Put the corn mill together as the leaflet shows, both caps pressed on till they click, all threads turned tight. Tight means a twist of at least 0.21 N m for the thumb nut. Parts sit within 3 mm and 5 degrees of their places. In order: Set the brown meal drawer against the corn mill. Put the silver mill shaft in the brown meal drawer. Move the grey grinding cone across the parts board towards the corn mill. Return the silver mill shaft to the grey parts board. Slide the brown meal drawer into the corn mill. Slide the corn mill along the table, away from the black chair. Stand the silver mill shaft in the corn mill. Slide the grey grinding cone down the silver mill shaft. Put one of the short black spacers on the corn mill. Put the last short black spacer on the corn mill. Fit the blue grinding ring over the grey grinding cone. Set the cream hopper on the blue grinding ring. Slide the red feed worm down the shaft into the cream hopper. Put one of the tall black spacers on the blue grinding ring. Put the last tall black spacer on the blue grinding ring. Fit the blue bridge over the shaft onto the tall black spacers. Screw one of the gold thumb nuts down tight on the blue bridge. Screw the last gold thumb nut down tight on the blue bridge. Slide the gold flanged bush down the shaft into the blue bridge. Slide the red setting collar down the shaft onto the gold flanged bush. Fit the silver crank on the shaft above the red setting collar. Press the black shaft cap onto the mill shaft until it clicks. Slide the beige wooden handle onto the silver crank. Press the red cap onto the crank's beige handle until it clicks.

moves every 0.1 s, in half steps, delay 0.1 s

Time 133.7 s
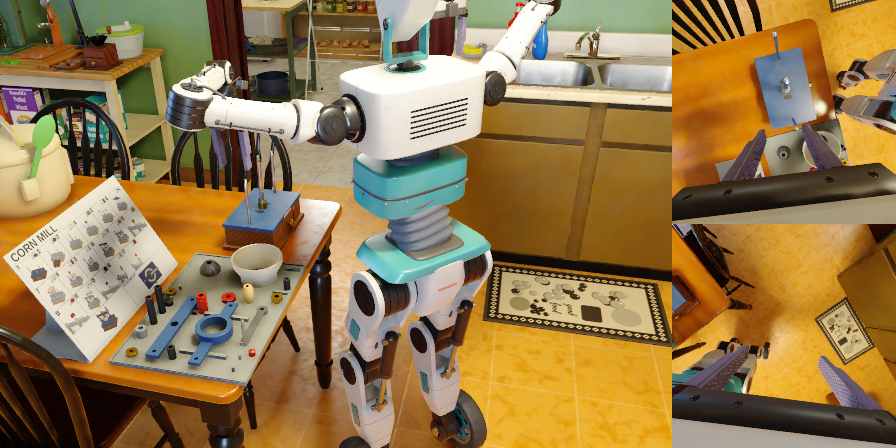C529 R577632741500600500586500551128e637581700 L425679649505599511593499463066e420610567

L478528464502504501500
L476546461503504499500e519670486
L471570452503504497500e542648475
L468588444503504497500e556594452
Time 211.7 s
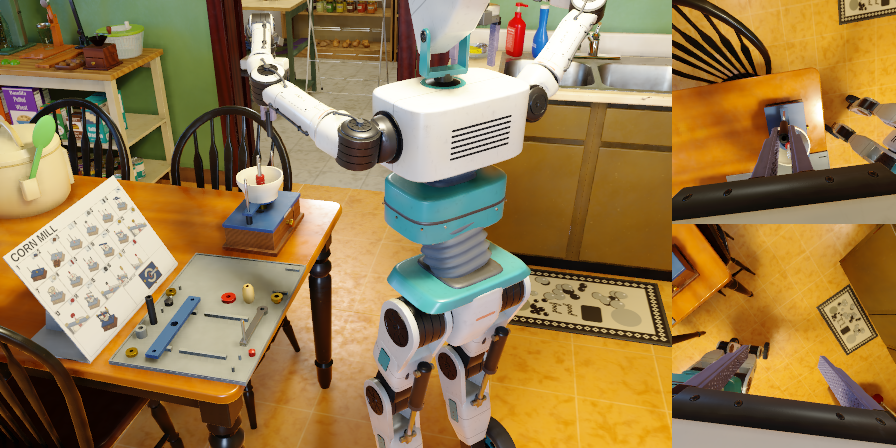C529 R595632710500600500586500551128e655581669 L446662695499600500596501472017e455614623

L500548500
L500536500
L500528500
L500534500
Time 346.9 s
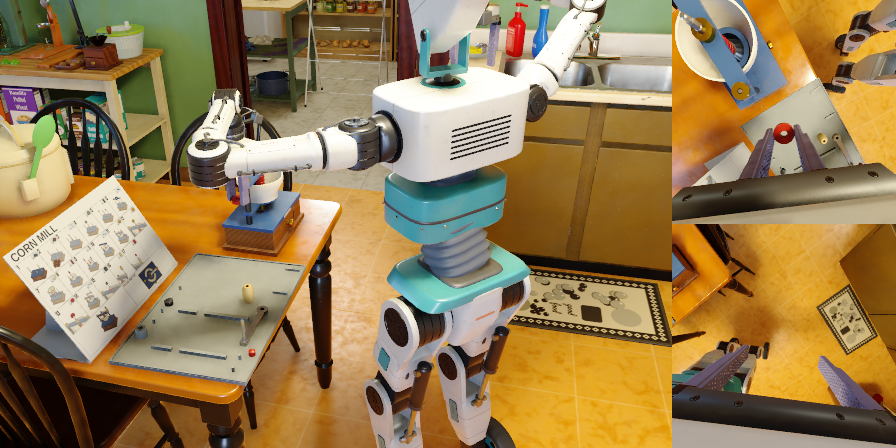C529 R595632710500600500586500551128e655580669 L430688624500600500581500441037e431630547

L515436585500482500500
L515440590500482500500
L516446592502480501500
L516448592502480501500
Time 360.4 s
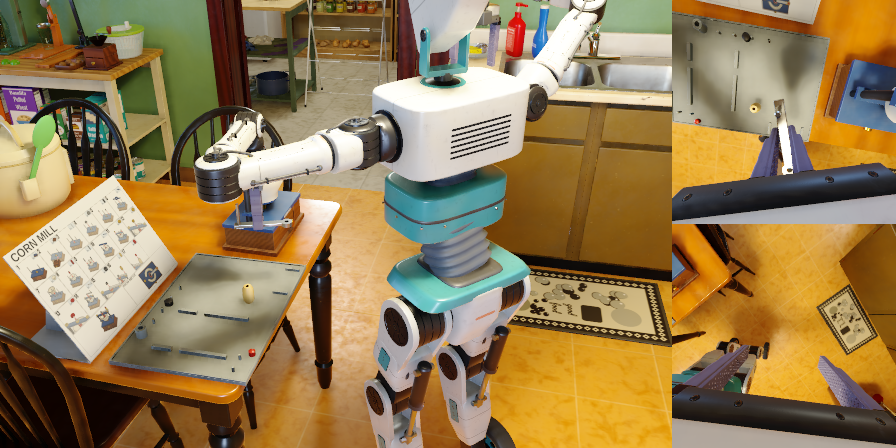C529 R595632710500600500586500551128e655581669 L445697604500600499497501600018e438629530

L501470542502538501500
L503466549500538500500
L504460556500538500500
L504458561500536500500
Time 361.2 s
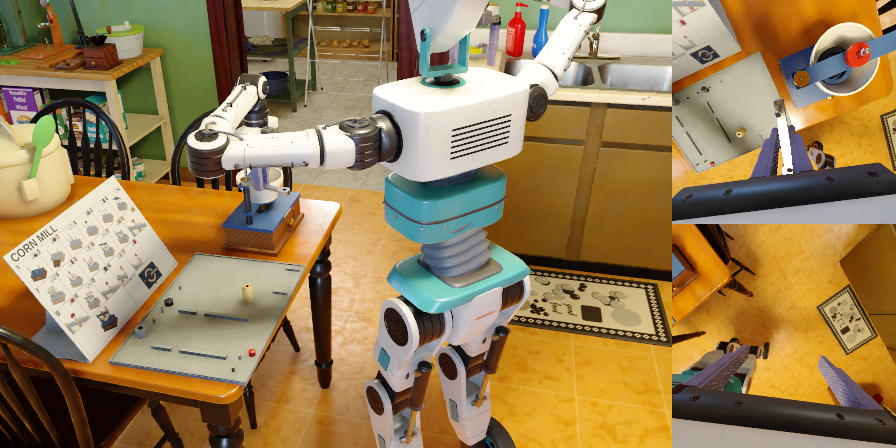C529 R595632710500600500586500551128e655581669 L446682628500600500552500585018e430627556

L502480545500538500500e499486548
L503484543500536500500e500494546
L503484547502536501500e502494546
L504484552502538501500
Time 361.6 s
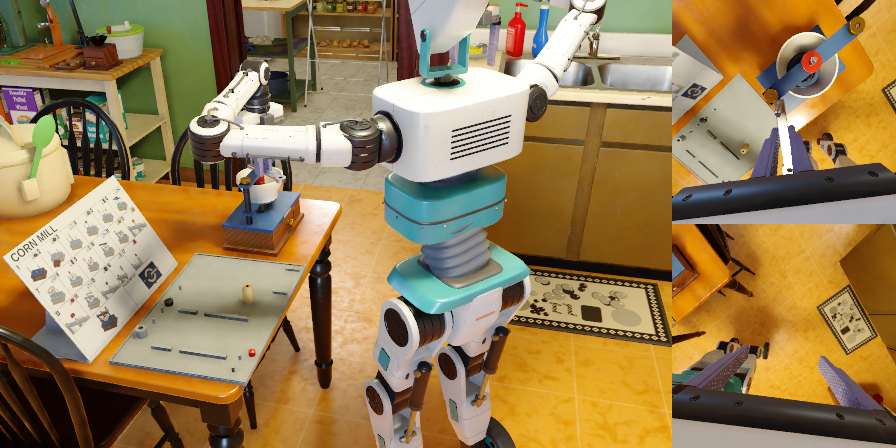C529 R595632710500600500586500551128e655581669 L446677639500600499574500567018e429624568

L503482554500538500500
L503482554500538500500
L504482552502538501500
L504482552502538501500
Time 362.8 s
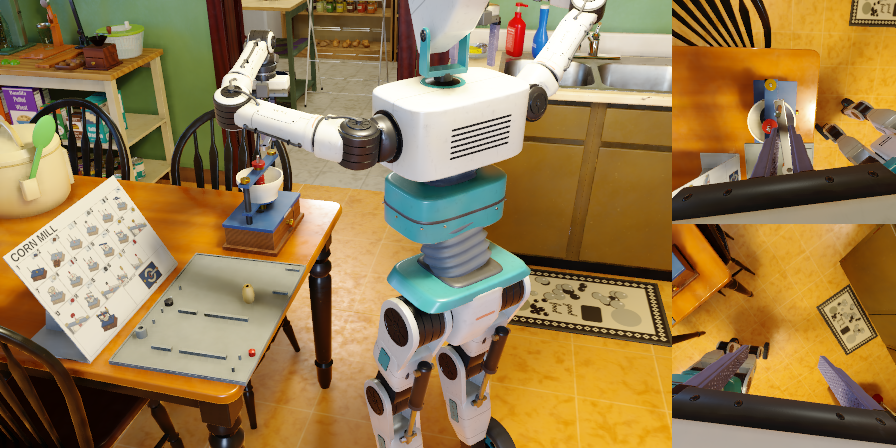C529 R595632710500600500586500551128e655581669 L448666673500600500599500487018e438618602

L502492525502518501500
L502494512
hold
L500498500500500500500
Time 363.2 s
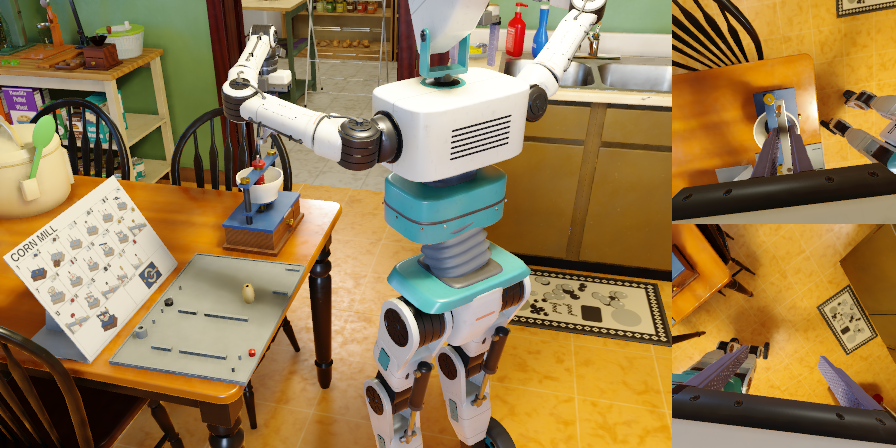C529 R595632710500600500586500551128e655581669 L448665679500600500596500473018e441616607

hold
hold
L494512515499504502500
L486524531497508501500
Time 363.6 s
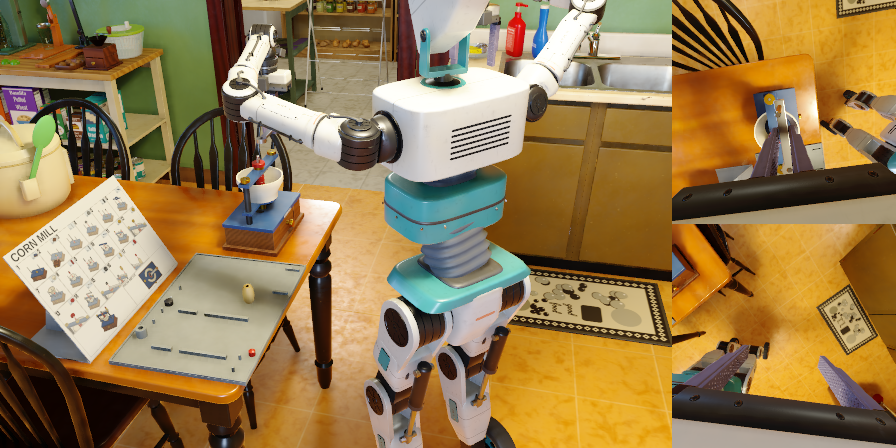C529 R595632710500600500586500551128e655581669 L448665679500600500596500473018e441616607

L483536538497508501500
L483542538499508502500
L490544524
L497540507502502501500
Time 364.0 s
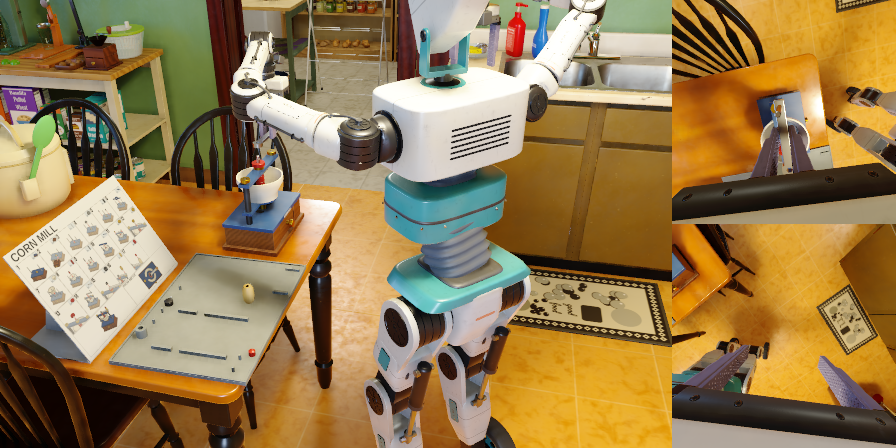C529 R595632711500600500586500551128e655581669 L445672687499600499594500467018e446619614

L500532500
L501522498
L500518500
L500516500
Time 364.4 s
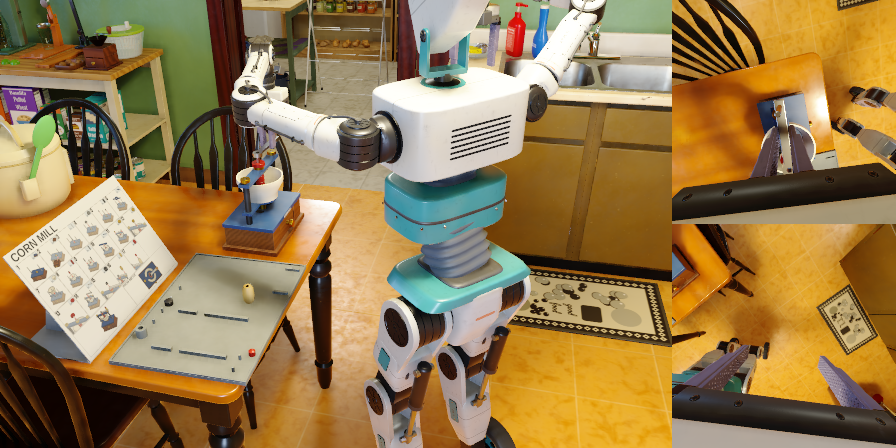C529 R595632710500600500586500551128e655581669 L444680688499600499594501466018e445623614

L500516500
L500516500
L500510500
hold
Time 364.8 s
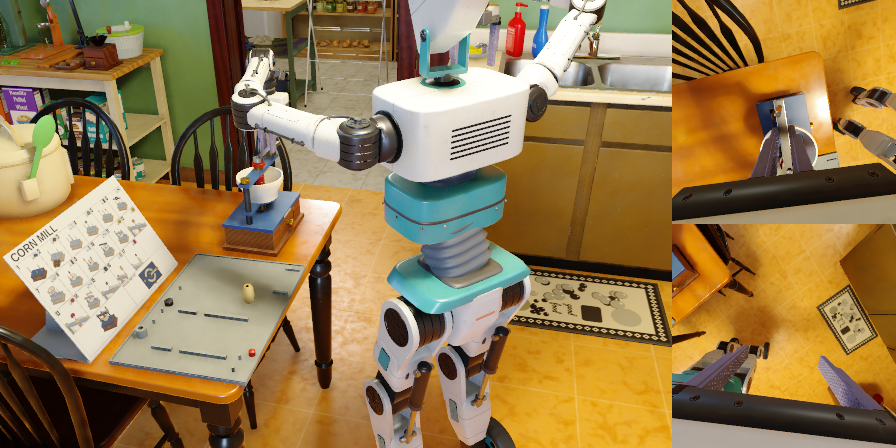C529 R595632710500600500586500551128e655581669 L444683688499600499594501466018e445625614

hold
L497498501500494500500
L493500501500488500515
L495500502500490500500
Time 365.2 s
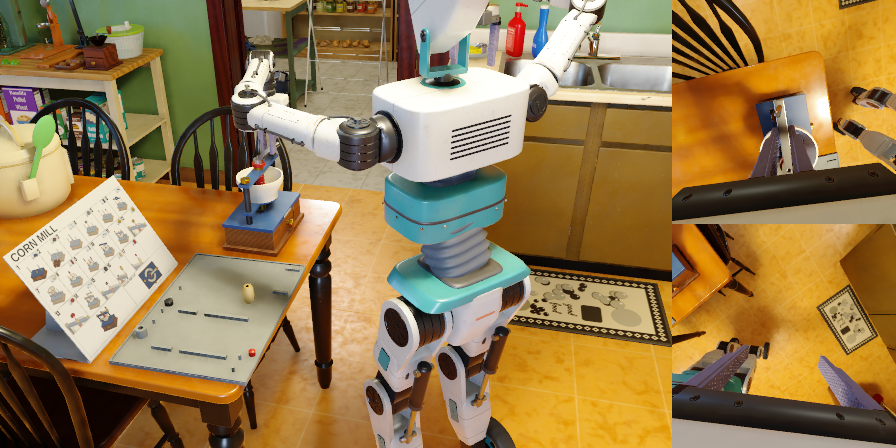C529 R595632710500600500586500551128e655581669 L444684688499600499595501468018e445625614

hold
hold
hold
hold
L499478497
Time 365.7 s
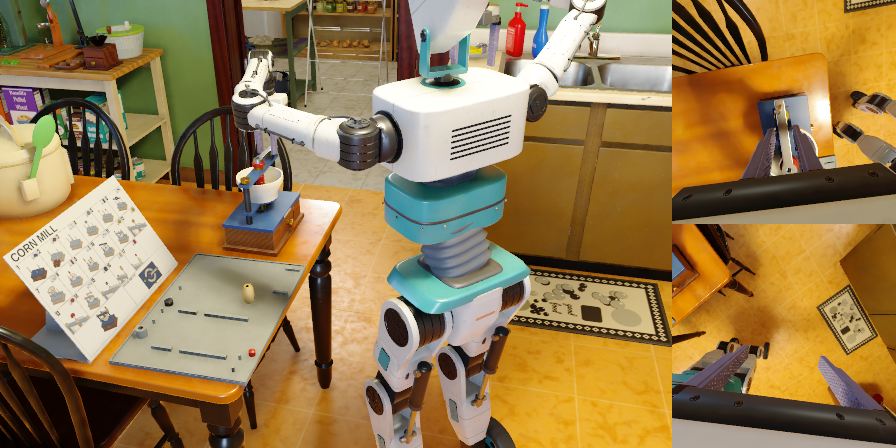C529 R595632710500600500586500551128e655581669 L443684688499600499596501472033e445625614

L494456489500500500508e496474494
L479450463e479472469
L465462435e461482439
L455478417
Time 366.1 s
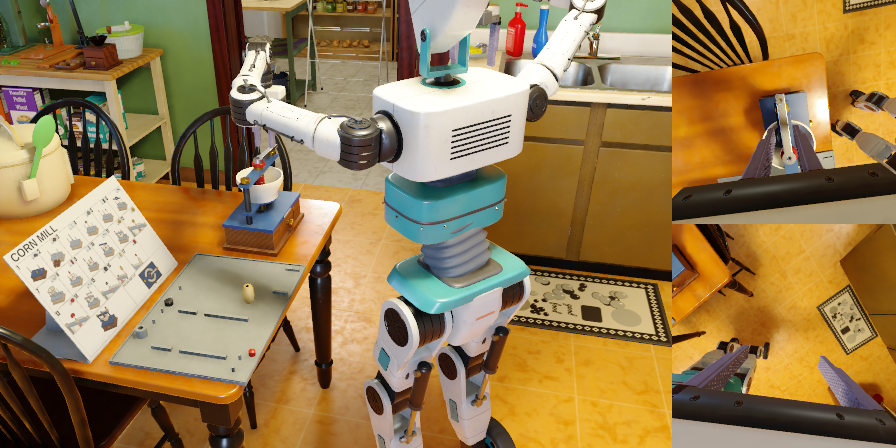C529 R595632710500600500586500551128e655581669 L442678686499600499596501472033e443621611

L450492410
L450504409499498497500
L450512409
L451518411
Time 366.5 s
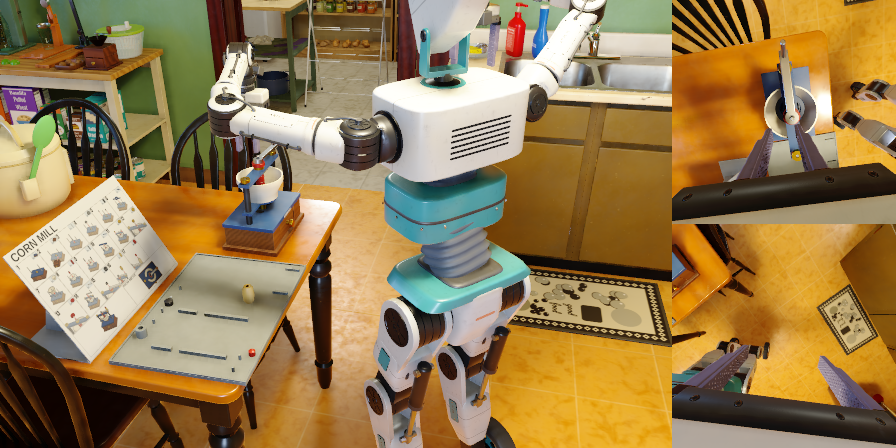C529 R595632710500600500586500551128e655581669 L431674666499600500596501473041e434622592

L451524411
L453532412500498500500
L454536415e492512418
L455544419e498508425
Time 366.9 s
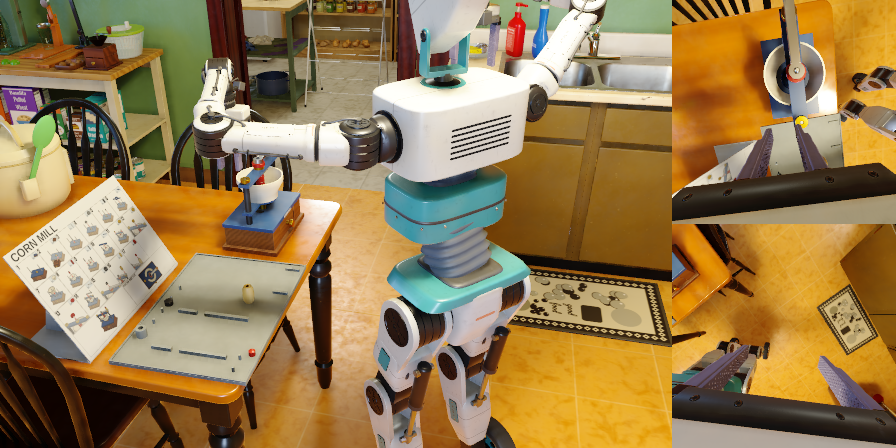C529 R595632710500600500586500551128e655581669 L421679646500600500596500473041e429626573

L456552422
L458558425
L460560426498498499500
L460562426
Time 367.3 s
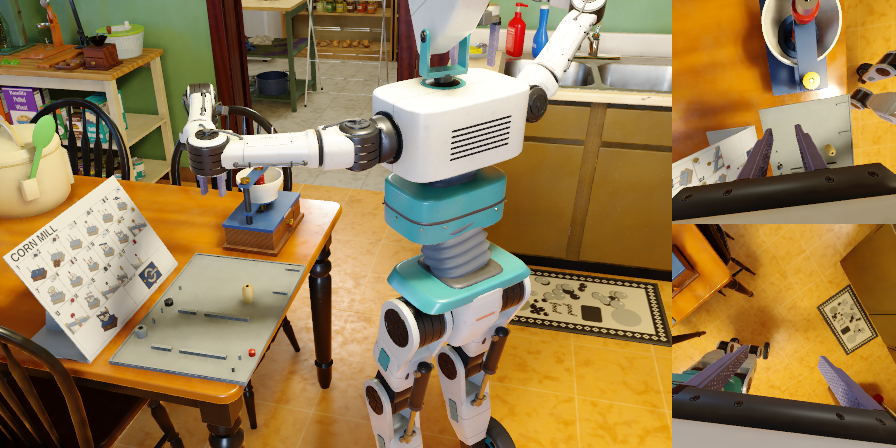C529 R595632710500600500586500551128e655581669 L411690629500600500596500474041e430629556

L460562426
L458562425
L458562425
L459562428
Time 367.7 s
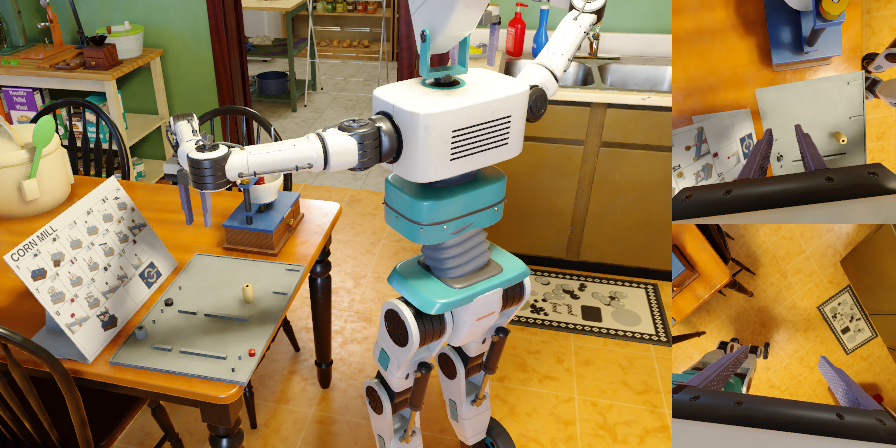C529 R595632710500600500586500551128e655581669 L403704612500600500597500475041e432631544

L459560428502498501500
L460560426
L460562426
L462558431
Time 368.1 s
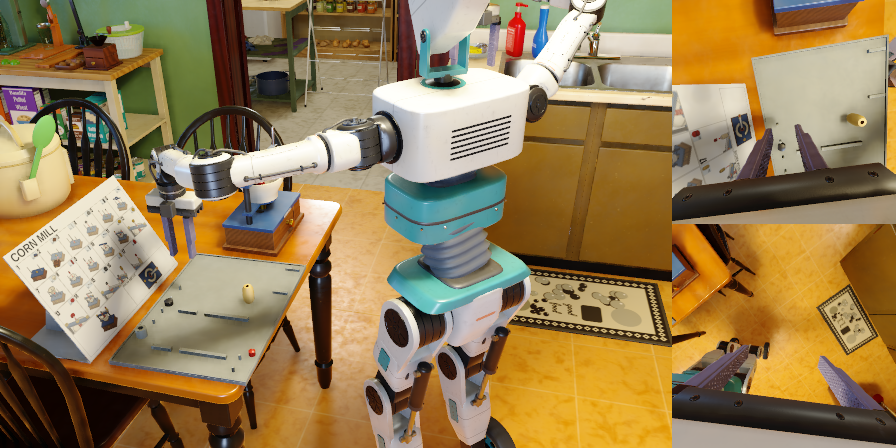C529 R595632710500600500586500551128e655581669 L394717596500600500597500475041e435632536

L464554436
L471540450
L482528466
L492514483499498502500
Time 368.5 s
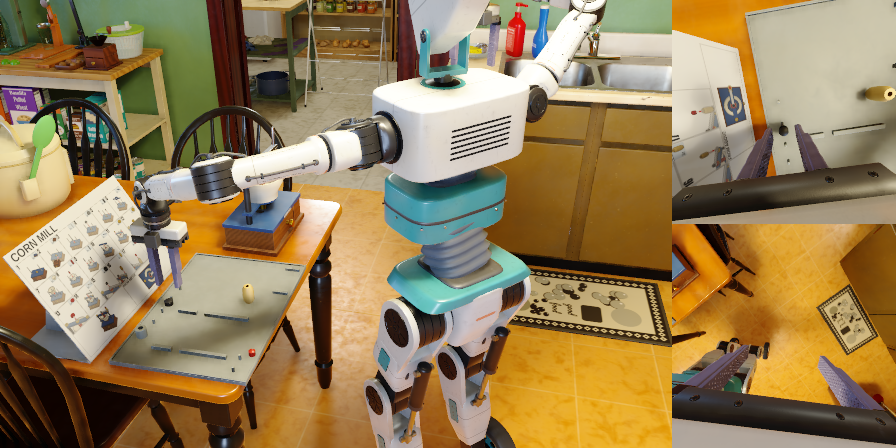C529 R595632710500600500586500551128e655581669 L387729583500600500597500475041e436633534

hold
L500498500
hold
hold
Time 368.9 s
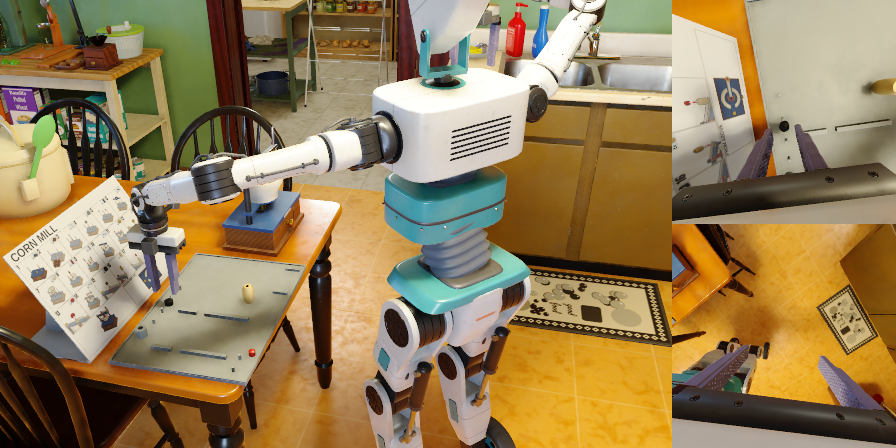C529 R595632710500600500586500551128e655581669 L386731580500600500597500476041e436633534

hold
L500516500
L502530501
L502536501
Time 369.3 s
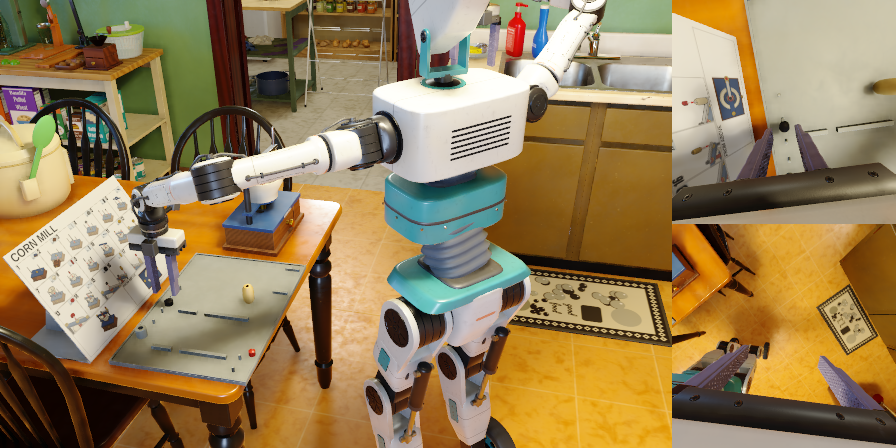C529 R595632710500600500586500551128e655581669 L386733580500600500597500476041e436633534

L500534500
L500528500
L500518500
L500508500
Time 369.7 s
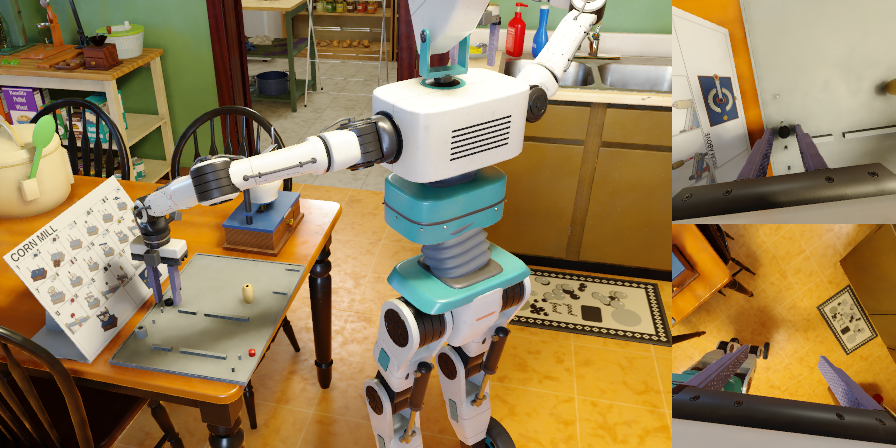C529 R595632710500600500586500551128e655581669 L386739581500600500597500476041e435635537

hold
hold
L499500502500500500460
hold
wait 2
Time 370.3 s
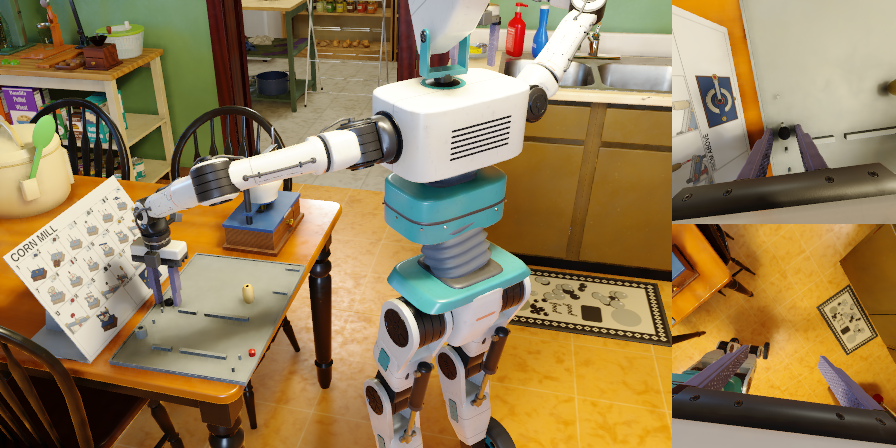C529 R595632710500600500586500551128e655581669 L386740581500600500597500476032e435636537

hold
hold
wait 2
L502476501
L504450506
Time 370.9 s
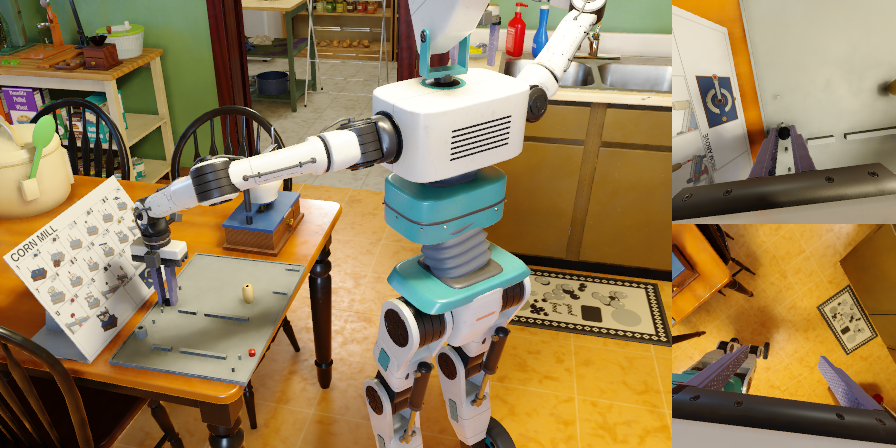C529 R595632710500600500586500551128e655581669 L386740581500600500597500476021e435636537

L517432527
L531428549
L539428565498502499500
L544432574
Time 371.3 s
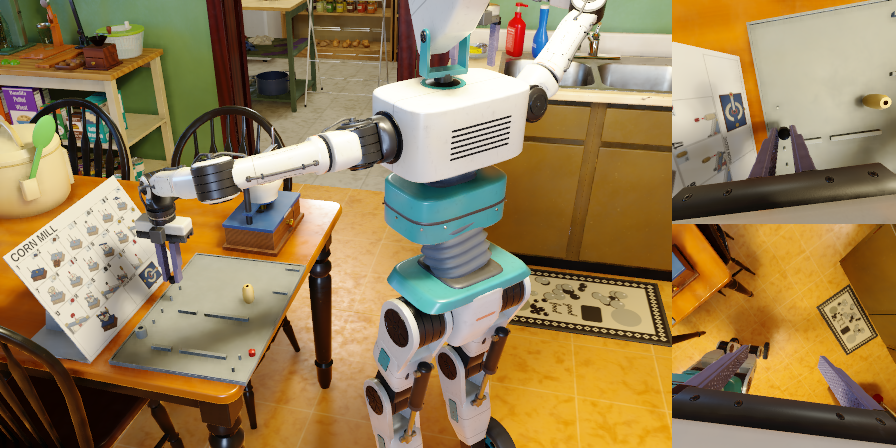C529 R595632710500600500586500551128e655581669 L390725588499600500597501476021e436633534

L546434579
L544434578501502498500e485494529
L545434576e485492535
L547434577e484492541
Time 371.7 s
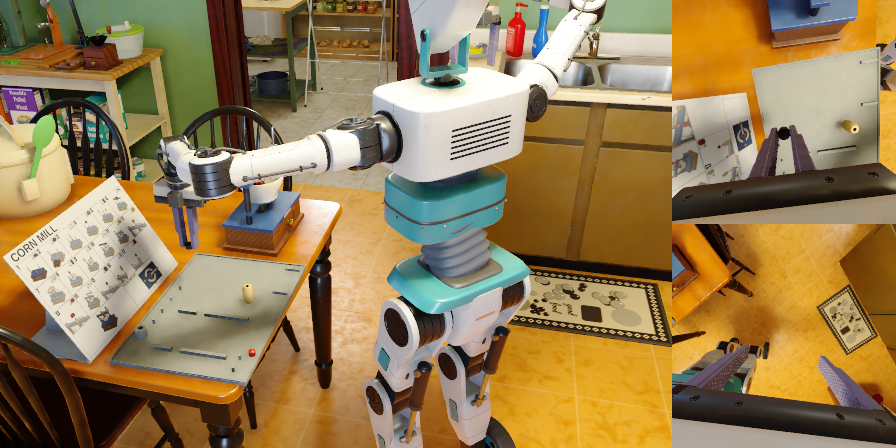C529 R595632710500600500586500551128e655581669 L400710605499600500597501475021e434632538

L547434577
L547432577
L545434576
L545434576500502500500
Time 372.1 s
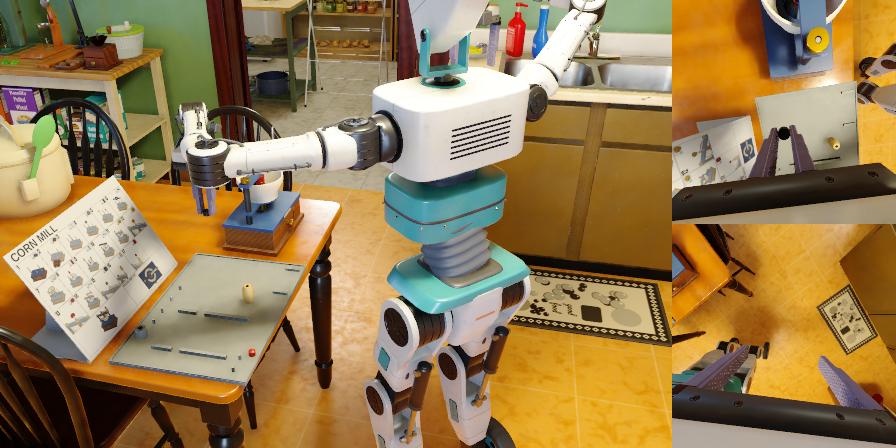C529 R595632710500600500586500551128e655581669 L410695622500600500597500475021e431630548

L546434579
L548438580e495478576
L549444583e500472581
L550450585500502500500
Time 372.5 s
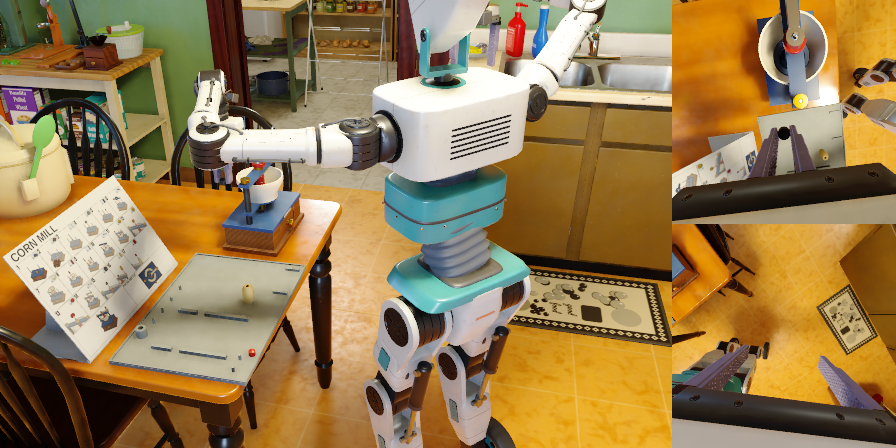C529 R595632710500600500586500551128e655581669 L420681639500600500597500474021e429627564

L552454586
L551458588
L551460588
L547462582502502501500
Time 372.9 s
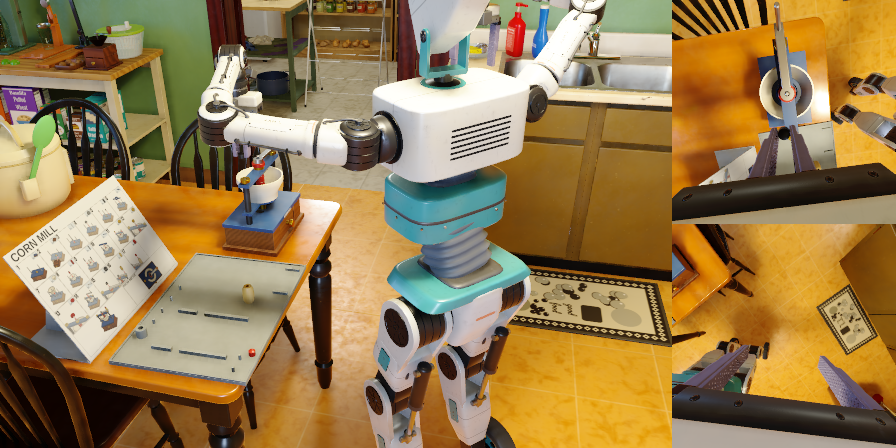C529 R595632710500600500586500551128e655581669 L431671659500600499596500473021e431622583

L538470562
L525480542
L511492520
L502498505
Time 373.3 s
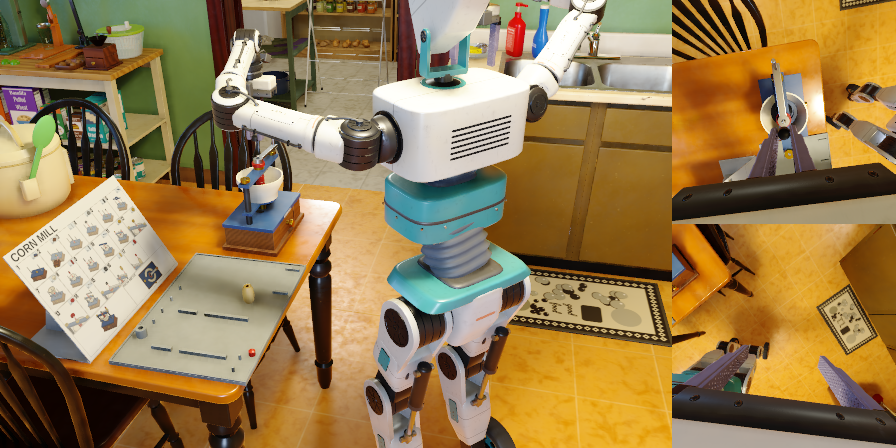C529 R595632710500600500586500551128e655581669 L438665671499600500596501472021e436618598

L500500500
hold
L500504500
L500520500
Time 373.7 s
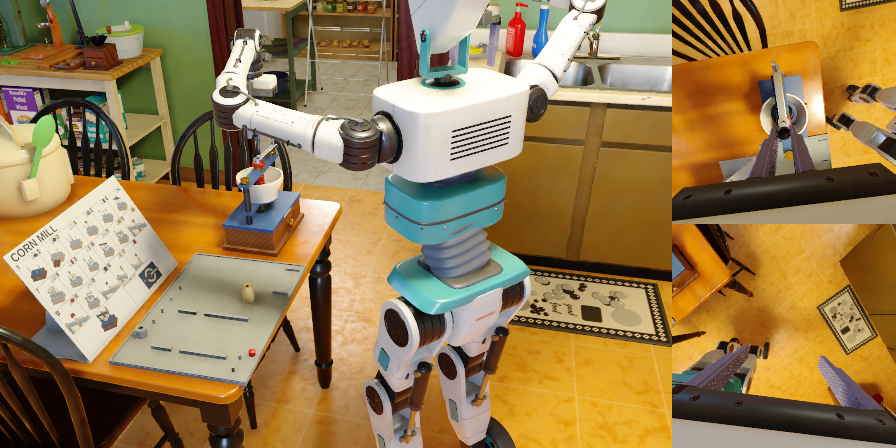C529 R595632710500600500586500551128e655581669 L438665671499600500596501472021e437618599

L498540499
L498550499e493516491
L500548500
L500536500
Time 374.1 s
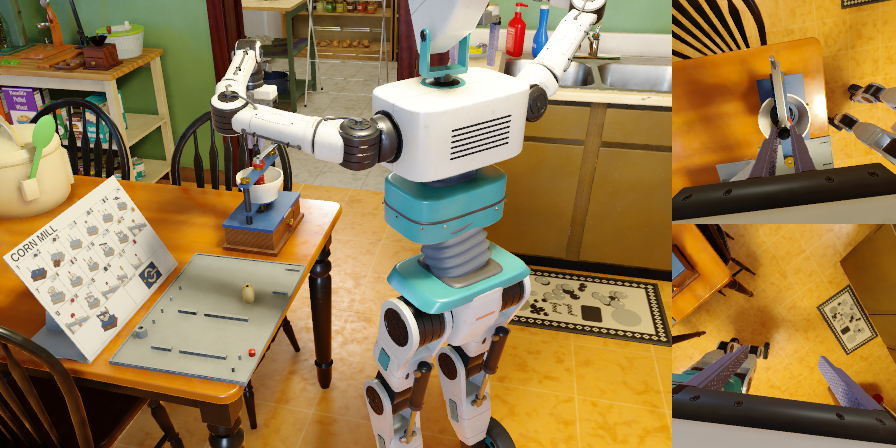C529 R595632710500600500586500551128e655581669 L438674671499600500596501472021e436621598

L500526500
L500520500
L500518500
L500518500
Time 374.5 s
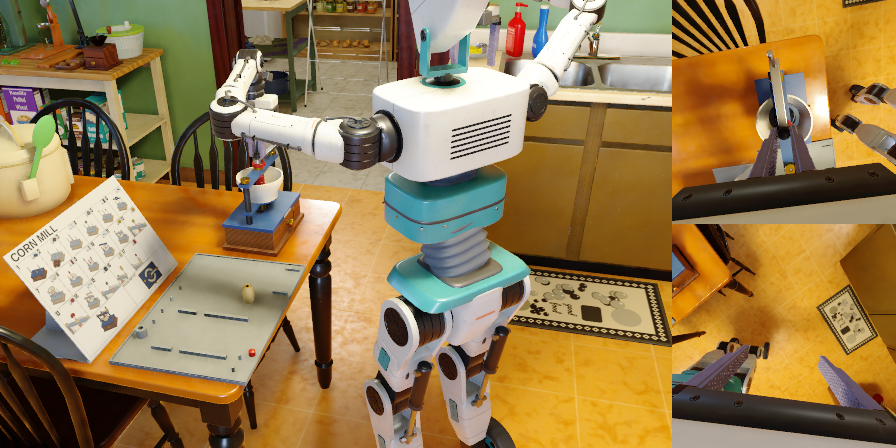C529 R595632710500600500586500551128e655581669 L438679671499600500596501472021e435624597

L500518500498500499500
L500520500
hold
hold
L499512497
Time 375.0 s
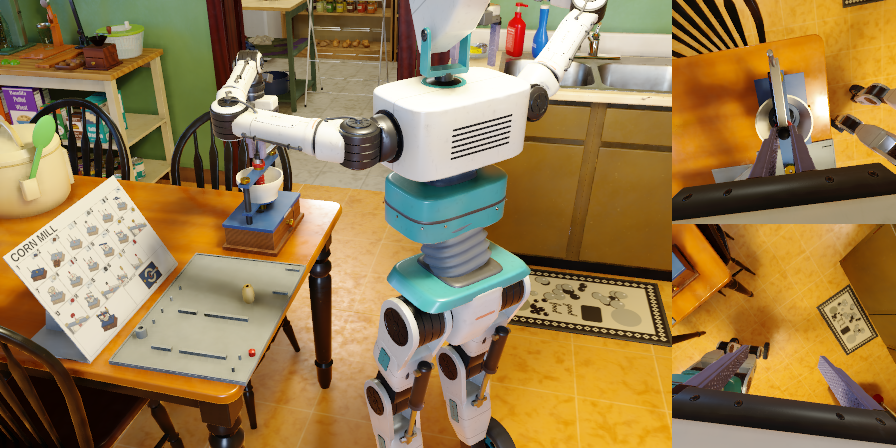C529 R595632710500600500586500551128e655581669 L438680671499600500596501472021e435624597

L499504497
L498498499
L500492500
hold
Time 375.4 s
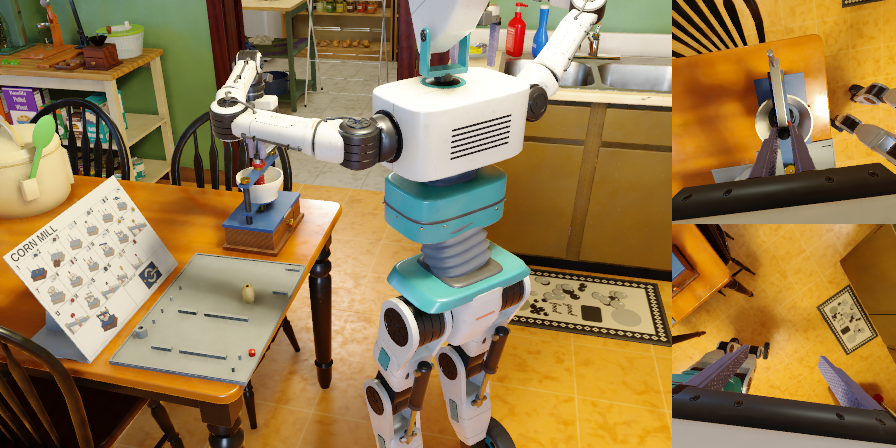C529 R595632710500600500586500551128e655581669 L438680671500600500596500472021e435624597

hold
L501492498
hold
hold
L500496500
